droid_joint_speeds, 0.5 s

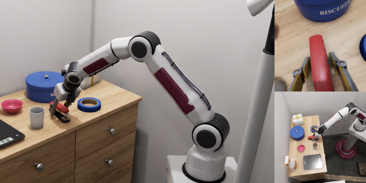R joints 30 43 85 -31 27 -129, 603 -415 28, 28 -44 -86, -84 -54 0, 51. Camera 464 1302 921, -11 -90 -41, -99 8 9

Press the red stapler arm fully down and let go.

[0.00, -0.08, -0.02, 0.09, 0.09, -0.10, 0.60]
